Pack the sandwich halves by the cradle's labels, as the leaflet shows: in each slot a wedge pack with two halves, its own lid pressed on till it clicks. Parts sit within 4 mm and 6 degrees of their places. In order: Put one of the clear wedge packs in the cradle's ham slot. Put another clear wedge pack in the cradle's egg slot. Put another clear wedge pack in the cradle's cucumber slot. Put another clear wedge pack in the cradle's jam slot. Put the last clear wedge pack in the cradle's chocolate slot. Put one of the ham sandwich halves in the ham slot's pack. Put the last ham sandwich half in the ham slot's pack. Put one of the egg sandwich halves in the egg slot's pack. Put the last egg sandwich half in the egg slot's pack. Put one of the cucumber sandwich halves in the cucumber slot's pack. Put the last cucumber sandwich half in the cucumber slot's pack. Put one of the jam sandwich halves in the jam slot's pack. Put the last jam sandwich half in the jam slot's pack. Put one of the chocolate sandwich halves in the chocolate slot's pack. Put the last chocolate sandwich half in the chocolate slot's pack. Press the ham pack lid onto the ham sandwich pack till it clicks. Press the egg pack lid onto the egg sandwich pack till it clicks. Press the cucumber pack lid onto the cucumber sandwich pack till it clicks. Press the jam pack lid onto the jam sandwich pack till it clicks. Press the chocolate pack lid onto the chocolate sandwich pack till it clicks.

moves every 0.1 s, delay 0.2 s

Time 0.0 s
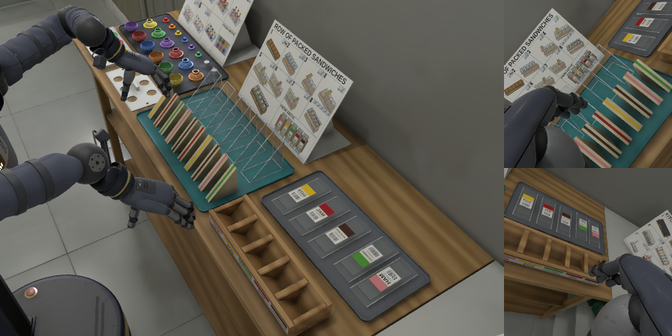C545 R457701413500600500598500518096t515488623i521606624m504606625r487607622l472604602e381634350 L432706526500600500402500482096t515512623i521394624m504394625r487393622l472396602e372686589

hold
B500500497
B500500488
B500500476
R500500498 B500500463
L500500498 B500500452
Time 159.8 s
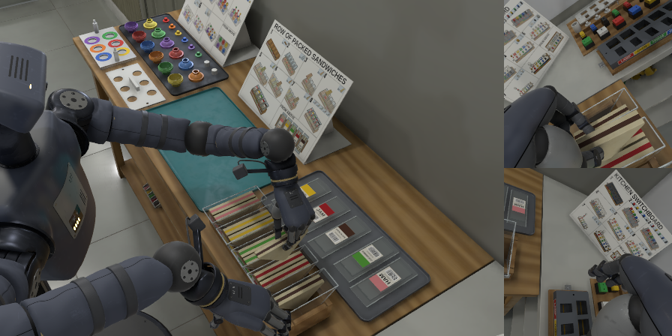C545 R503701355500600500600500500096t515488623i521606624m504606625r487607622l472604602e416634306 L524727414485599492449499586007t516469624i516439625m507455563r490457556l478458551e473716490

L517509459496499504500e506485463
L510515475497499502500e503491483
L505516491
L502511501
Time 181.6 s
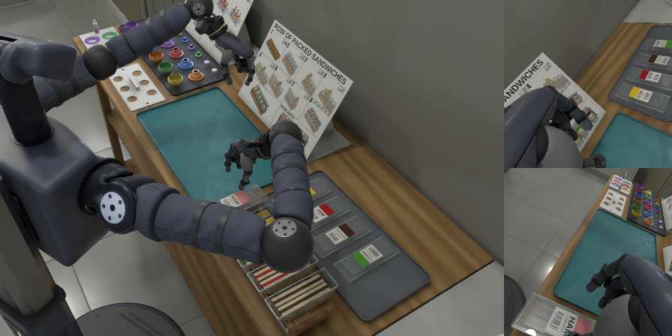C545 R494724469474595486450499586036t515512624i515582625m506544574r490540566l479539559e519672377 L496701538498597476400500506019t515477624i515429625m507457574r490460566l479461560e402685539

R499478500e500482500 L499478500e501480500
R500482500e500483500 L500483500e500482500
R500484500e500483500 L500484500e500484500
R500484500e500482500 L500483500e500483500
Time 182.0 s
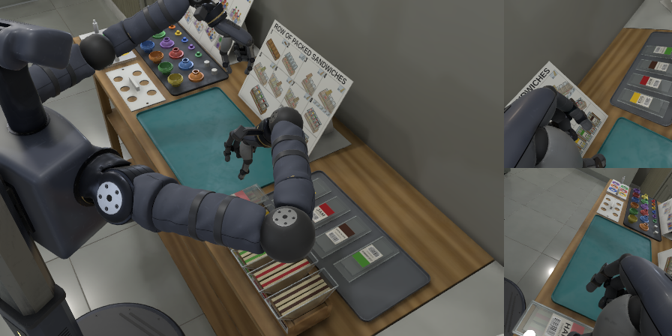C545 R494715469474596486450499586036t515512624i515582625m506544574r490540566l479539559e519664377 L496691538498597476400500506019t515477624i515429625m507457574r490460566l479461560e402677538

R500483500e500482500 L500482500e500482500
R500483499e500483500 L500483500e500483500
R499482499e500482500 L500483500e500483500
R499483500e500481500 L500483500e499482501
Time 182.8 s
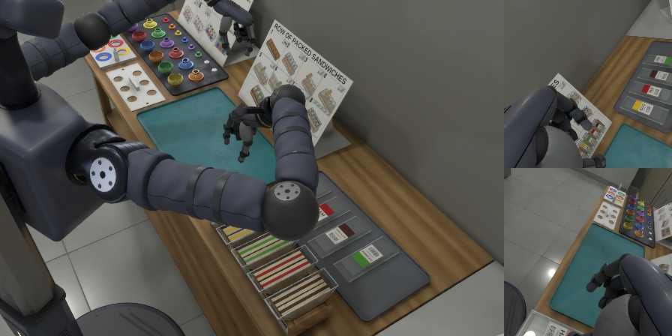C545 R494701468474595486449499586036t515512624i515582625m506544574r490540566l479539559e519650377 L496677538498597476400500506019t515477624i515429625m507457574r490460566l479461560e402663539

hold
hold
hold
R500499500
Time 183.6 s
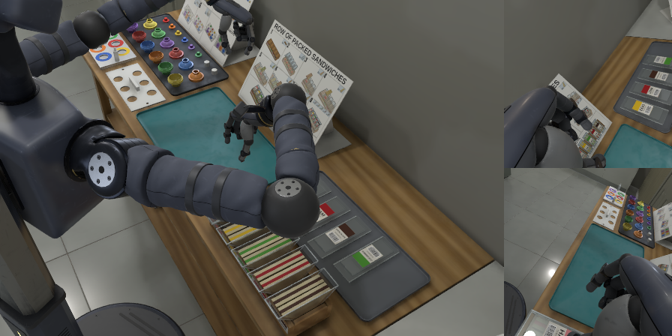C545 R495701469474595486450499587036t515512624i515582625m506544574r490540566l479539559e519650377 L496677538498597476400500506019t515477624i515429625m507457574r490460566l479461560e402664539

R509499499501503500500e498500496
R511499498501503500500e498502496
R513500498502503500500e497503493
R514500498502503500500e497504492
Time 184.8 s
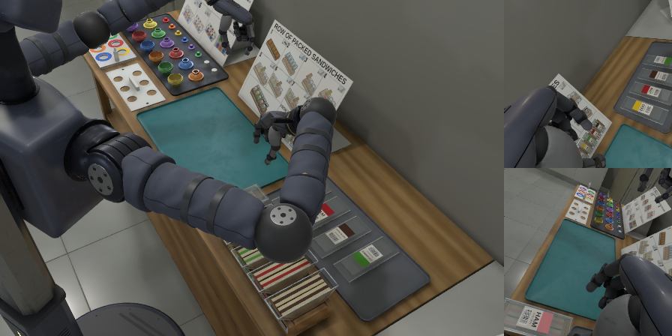C545 R513702467471596499465490593036t515512624i515582625m506544574r490540566l479539559e517659370 L496678538498597476400500506019t515477624i515429625m507457574r490460566l479461560e402664539

R514505503503502502500
R513505504503502502500
R512505506503501501500
R510505508504500501500e502562510
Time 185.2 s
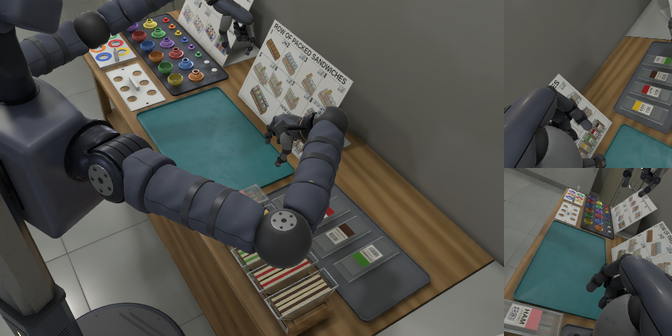C545 R519703468469595505468484594036t515512624i515582625m506544574r490540566l479539559e517658371 L496677538498597476400500506019t515477624i515429625m507457574r490460566l479461560e402664539

R509505510503500501500e504552508
R506506519504498501500e508548519
R506505526503496500500e511530526
R505505530503494500500e513522531
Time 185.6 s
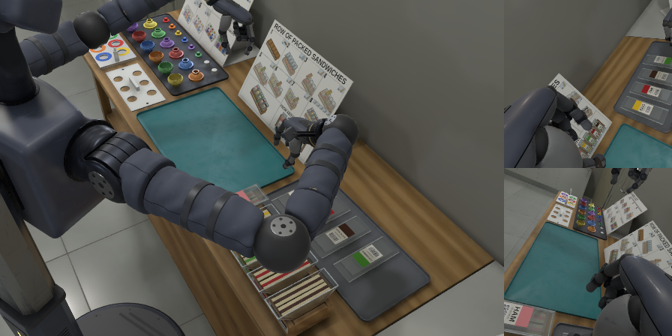C545 R523705469467594510471480593036t515512624i515582625m506544574r490540566l479539559e517666371 L496677538498597476400500506019t515477624i515429625m507457574r490460566l479461560e402664539

R505503529502494499500e512512529
R505501524502495498500e510504525
R505499518501496497500e507500519
R505498515501497496500e507498519
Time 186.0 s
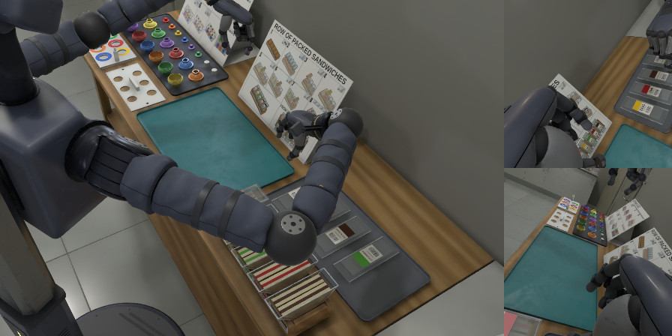C545 R526707480467594511464477590036t515512624i515582625m506544574r490540566l479539559e521672382 L496678539498597476400500506019t515477624i515429625m507457574r490460566l479461560e402664539

R505497515501497496500e506493516
R506496515500496496500e506491517
R506494515499496495500e506492519
R507493514499497494500e505488516
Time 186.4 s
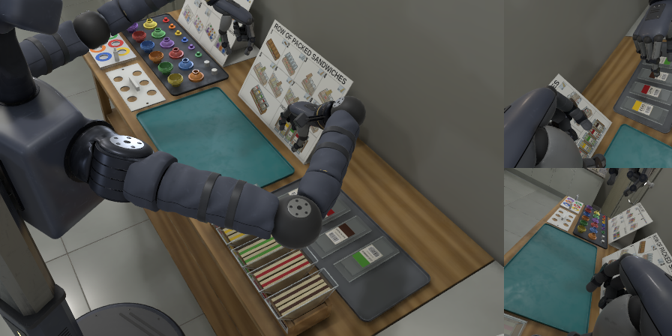C545 R528706486472595509457479588036t515512624i515582625m506544574r490540566l479539559e524670390 L496677538498597477400500506019t515477624i515429625m507457574r490460566l479461560e402664539

R507492512499497494500e504488515
R508491510499497494500e504487515
R508491509499498494500e503486512
R509489509499498494500e502485511 Le501500500
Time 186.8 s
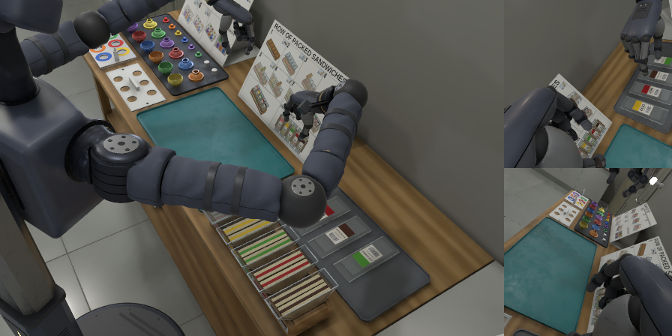C545 R532703491480598506452484586036t515512624i515582625m506544574r490540566l479539559e526665397 L496677538498597476400500506019t515477624i515429625m507457574r490460566l479461560e402664539

R509489507499498494500e501485510 Le500500500
R508489505499499494500e501485509
R508490504499499494500e500487506
R508490503499499494500e500488506
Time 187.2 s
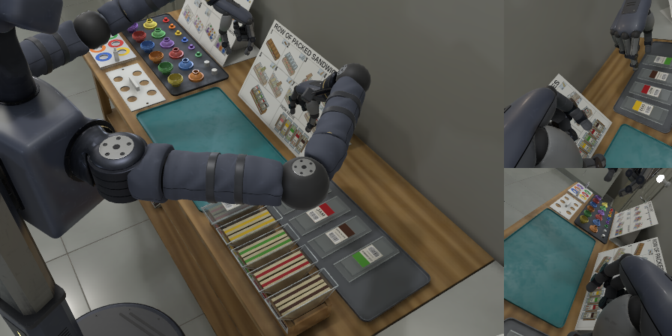C545 R536698494488599504448490585036t515512624i515582625m506544574r490540566l479539559e527659401 L496678538498597476400500506019t515477624i515429625m507457574r490460566l479461560e402664539

R508490502499500495500e500487506
R507491501499500496500e500489505
R506493501499500496500e499491502
R505494501499500497500e500494504
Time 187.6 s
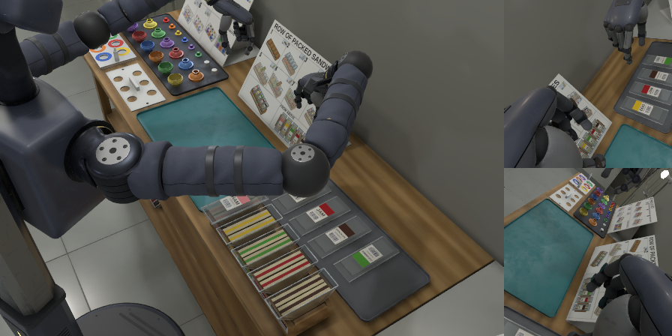C545 R540694495495600503447495585036t515512624i515582625m506544574r490540566l479539559e527654403 L496678538498597476400500506019t515477624i515429625m507457574r490460566l479461560e402664539

R504495500500500498500e500496502
R502497500500500499500e500495502
Re500498501
hold
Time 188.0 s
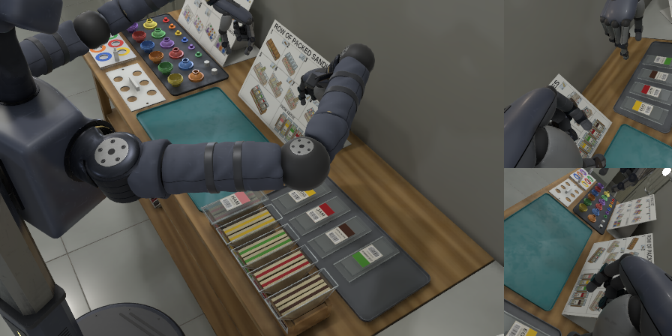C545 R542692495499600502447498585036t515512624i515582625m506544574r490540566l479539559e527651404 L496677538498597476400500506019t515477624i515429625m507457574r490460566l479461560e402664539

hold
hold
R500502500 L500502500
R500508500e500508500 L500508500e500507500
R500516500e500516500 L500516500e499516500
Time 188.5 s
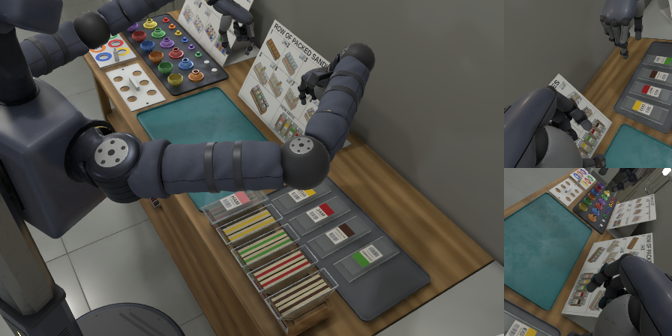C545 R542693495499600502447498585036t515512624i515582625m506544574r490540566l479539559e527651404 L496678538498597476400500506019t515477624i515429625m507457574r490460566l479461560e402664539

R500523500e500522499 L500523500e499522501
R500526500e500523499 L500526500e499524501
R500525500e500523500 L500525500e499524500
R499522500e500522500 L499522500e500523500
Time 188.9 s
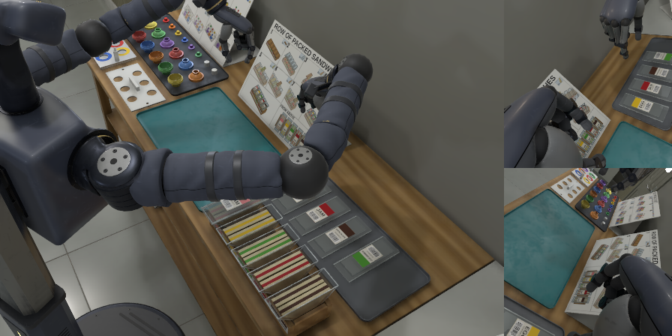C545 R542702495499600502447498585036t515512624i515582625m506544574r490540566l479539559e527660404 L496687538498597476400500506019t515477624i515429625m507457574r490460566l479461560e402672539

R499520500e500521500 L499520500e500521500
R499520500e500520500 L499520500e500520500
R500518500e500519500 L500518500e500519500
R500518500e500519500 L500518500e501519500
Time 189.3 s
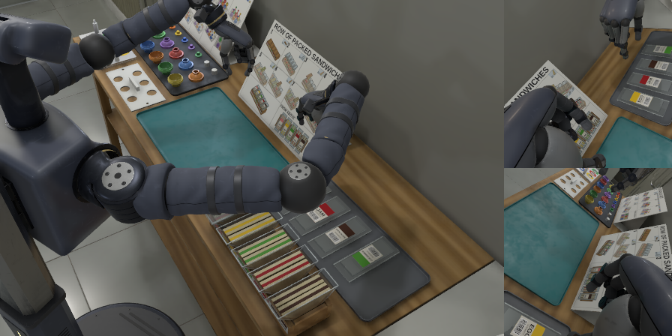C545 R542711495499600502447498585036t515512624i515582625m506544574r490540566l479539559e527669404 L496696538498597476400500506019t515477624i515429625m507457574r490460566l479461560e401682539

R500515500e500518500 L500515500e502517500
R500508500e500513501 L500508500e501510499
hold
hold
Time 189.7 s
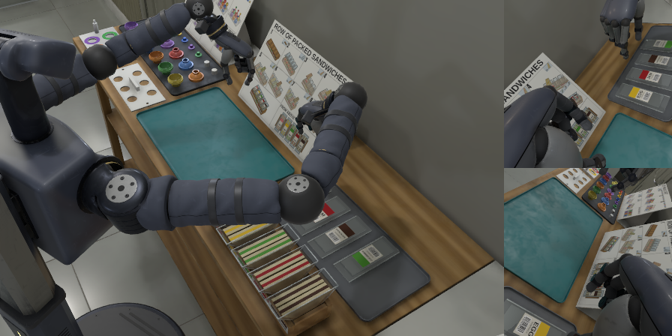C545 R542717495499600502447498585036t515512624i515582625m506544574r490540566l479539559e527676404 L496703538498597476400500506019t515477624i515429625m507457574r490460566l479461560e402689539

hold
hold
R500509500t500502500i500498500
R500519500t500503500i500497500
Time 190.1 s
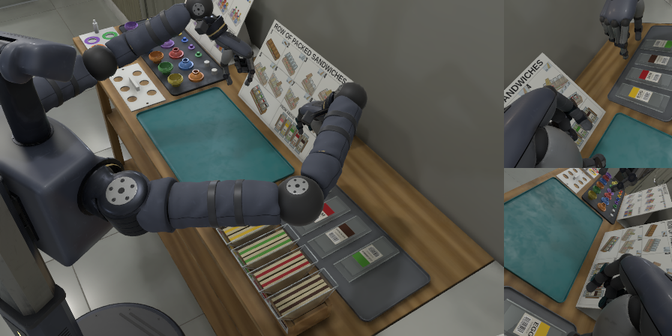C545 R542717495499600502447498585036t515512624i515582625m506544574r490540566l479539559e527676404 L496702538499597476400500506019t515477624i515429625m507457574r490460566l479461560e402688539

R500533499t500507500i500493500m500500498r500500498l500500499
R500545499500500499500t500502500i500498500m500499500r500500499l500499500
R500553500t500507499i501493499m500500499r500500499l500500499e501514501
R499555500t500499500i500502500m500500501r500500501l500500501e501513503
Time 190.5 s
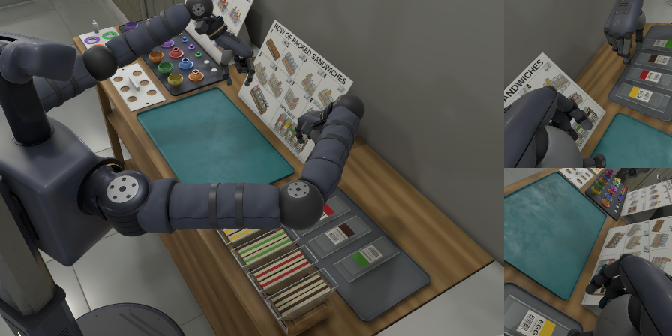C545 R542730495499600502447498585028t515517624i515577625m506544573r490540565l479539559e527681404 L496702538498597476400500506019t515477624i515429625m507457574r490460566l479461560e402688539

R499553500500500500500
R500550500
R500538500
R500524500t500499500
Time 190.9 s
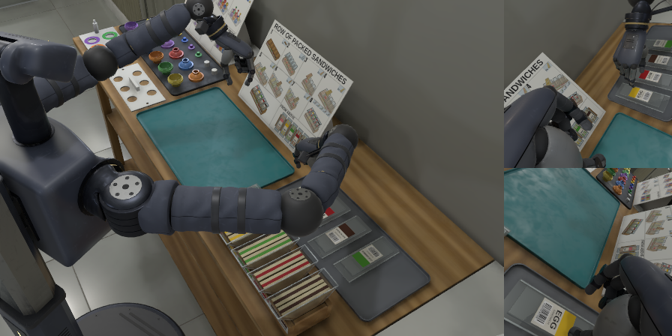C545 R542753495499600501447498585029t515516624i515578625m506544574r490540566l479539560e527687406 L496702538498597476400500506019t515477624i515429625m507457574r490460566l479461560e402689539

R500511500
L499500500
hold
hold
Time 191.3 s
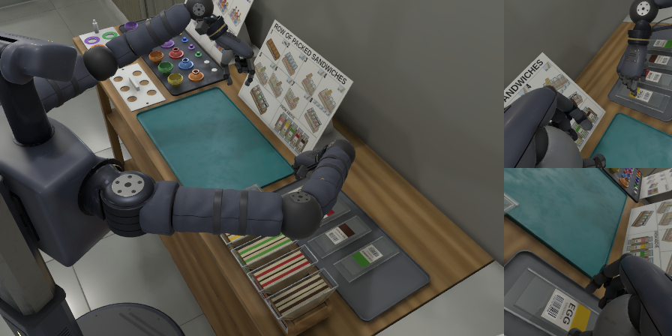C545 R542760495499600502447498585030t515516624i515578625m506544574r490540566l479539560e527690407 L496702538498597476400500506019t515477624i515429625m507457574r490460566l479461560e402689539

R499507500
R498514501
R498519501
R499519501
R500518500e500504506
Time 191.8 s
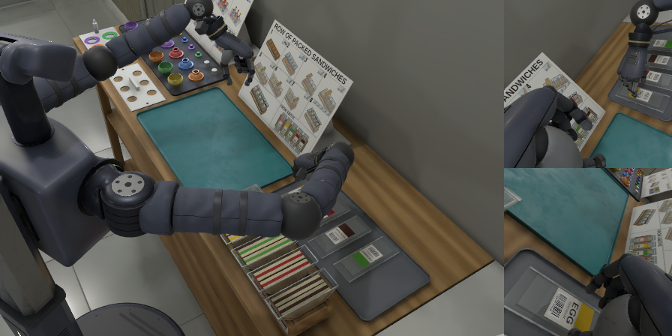C545 R542764496499600502447498585030t515515624i515578625m506544574r490540566l479539560e527692408 L496702538498597476400500506019t515477624i515429625m507457574r490460566l479461560e402689539

R500513500
R500506501
R499503500500499500500
hold
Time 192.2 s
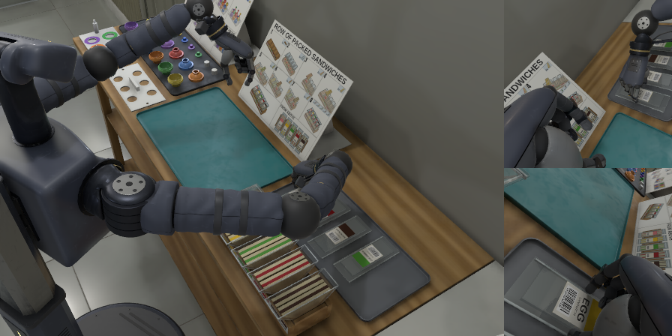C545 R542770496499600502447498585031t515515624i515579625m506544574r490540566l479539560e527694410 L496702538498597476400500506019t515477624i515429625m507457574r490460566l479461560e402689539

hold
Ri500496500
Ri500495500
Rt500502500i500499500
Rt501507499i501495499m500500499r500500499l500500499
Rt501513499i501490499m500500497r500500497l501500497
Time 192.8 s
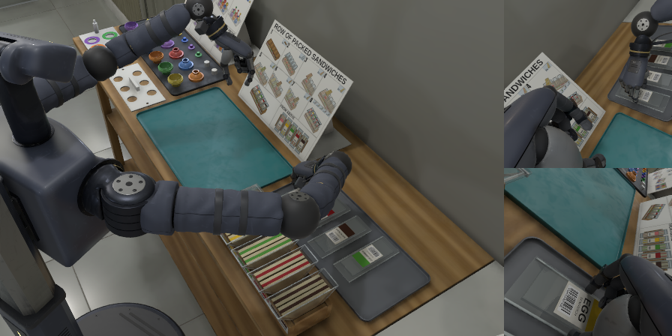C545 R542770496499600502446498584031t515514624i515577626m506544574r490540566l479539560e527694410 L496702538499597476400500506019t515477624i515429625m507457574r490460566l479461560e402689539

Rt501515498i501487498
Rt501514498m500500497r500500497l501501497
Rt501514498i502486498m500500497r500500497l501500498
Rm500500497l500500498
Rm500500497r500500497l500500498
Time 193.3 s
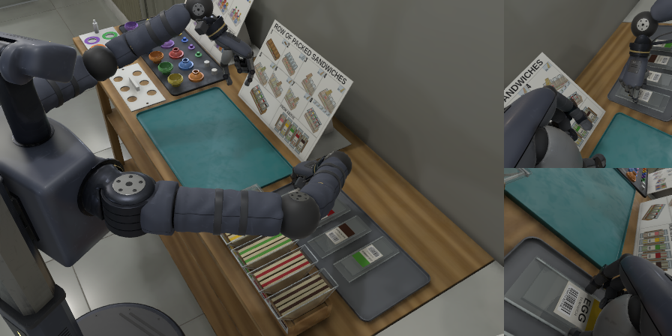C545 R542770496499600502446498584029t515516624i515577626m506544570r490540563l479540556e527694410 L496702538498597476400500506019t515477624i515429625m507457574r490460566l479461560e402689539

hold
R500500499t500514498m500500497r500501497l500501498
R499494499
R499484500m500500497r500501498l500501498
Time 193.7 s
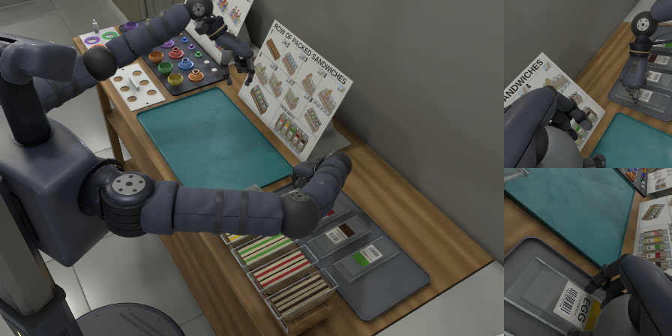C545 R542770496499600502446498584029t515516624i516578626m506544566r490541559l479540553e527694410 L496702538498597476400500506019t515477624i515429625m507457574r490460566l479461560e402689539

R499469500
R498457498
R494451493m500501499r500501499l500501499
R489451488e498480477 Le500501500
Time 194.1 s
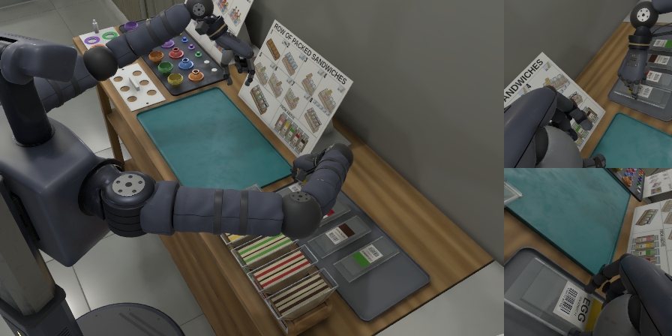C545 R541759495499600502446498584029t515516624i516578626m506544564r490541557l478541552e527690406 L496702538498597476400500506019t515477624i515429625m507457574r490460566l479461560e402689539

R483456480500501500500
R477463473t501514498i500485497r499501499
R471474467
R468484463
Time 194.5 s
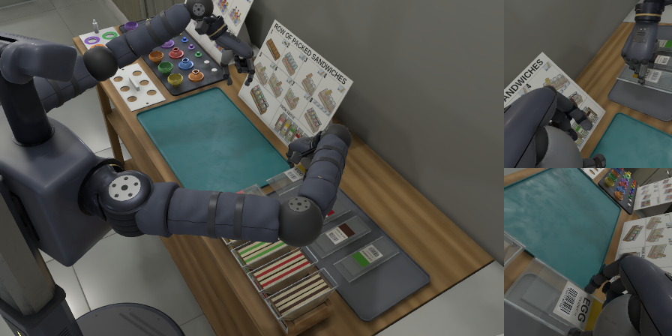C545 R534740487500600502447498585030t515516624i516578626m506545563r490542556l478542551e525683393 L496702538498597476400500506019t515477624i515429625m507457574r490460566l479461560e402689539

R466493461
R466498460499501500500
R465501460
R465501460500501501500
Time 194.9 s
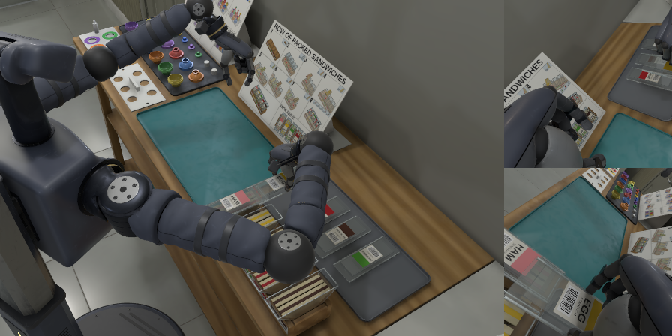C545 R520736471501600502448499585030t516516624i514577625m506545563r490543556l478542551e519686374 L496702538498597476400500506019t515477624i515429625m507457574r490460566l479461560e402689539

R466503461
R470504465e472511465
R480508477e481510479
R490512490
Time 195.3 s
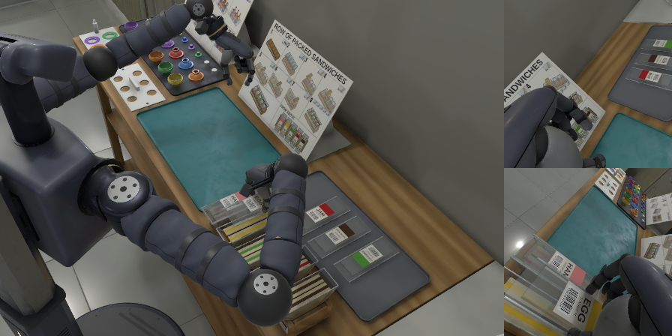C545 R506737454500600502449498586030t516516624i514577625m506545563r490543556l478542551e507690357 L496702538498597476400500506019t515477624i515429625m507457574r490460566l479461560e402689539

R498510497499500500500
R500504500
hold
hold
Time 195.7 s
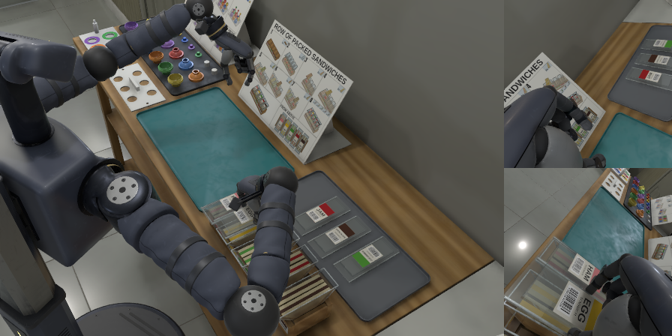C545 R504740452500600502449499586030t516516624i514577625m506545563r490543556l478542551e504691354 L496703538498597476400500506019t515477624i515429625m507457574r490460566l479461560e402689539

R500505500500499501500
R500511501
R500515501499499501500
R500515500
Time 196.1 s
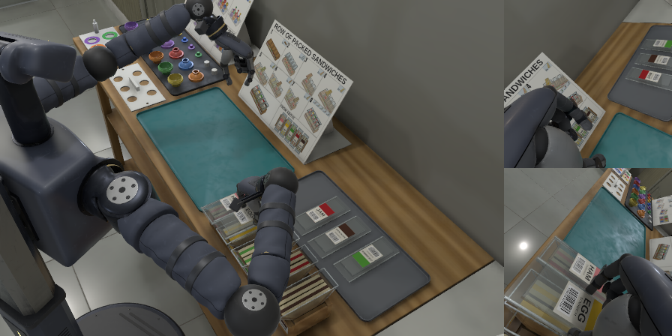C545 R503742452499600501448498585030t516516624i514577625m506545563r490543556l478542551e505691355 L496702538498597476400500506019t515477624i515429625m507457574r490460566l479461560e402689539

R500514500500499500500
R499512500
R499511500
R500513500
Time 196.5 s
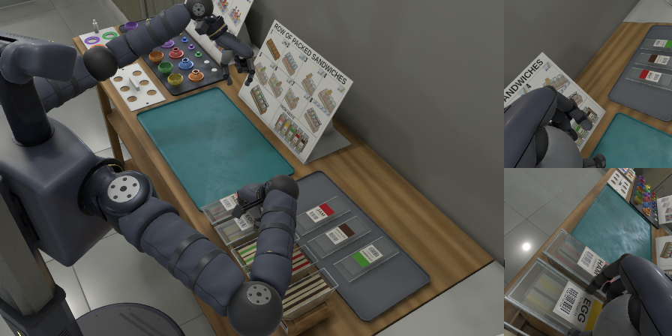C545 R503748452499600501447498585030t516515624i514577625m506545563r490543556l478542551e506690356 L496702538498597476400500506019t515477624i515429625m507457574r490460566l479461560e402689539

R501516499
R501517499
hold
hold
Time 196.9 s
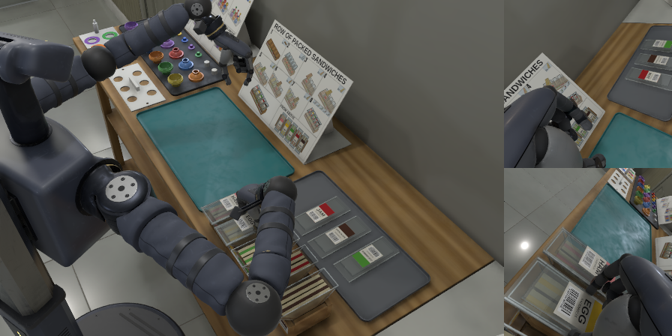C545 R503748452500600502447499585031t515514624i514576625m506545563r490543556l478542551e506690356 L495702538499597476400500506019t515477624i515429625m507457574r490460566l479461560e402689539

R502513498
R502508498
R501501499
R501495499
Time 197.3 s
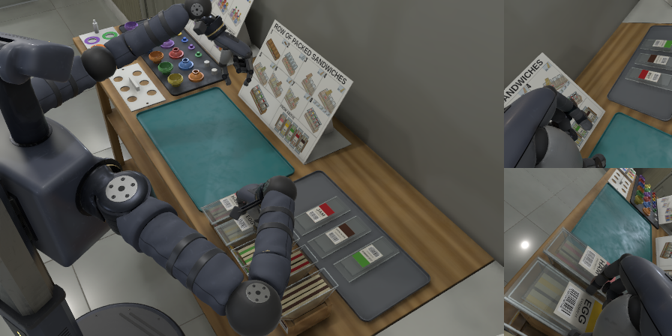C545 R503748452500600501447499585031t515515624i514576625m506545563r490543556l478542551e506690356 L495702538499597476400500506019t515477624i515429625m507457574r490460566l479461560e402689539

R500490499
R499487500
hold
R499497500
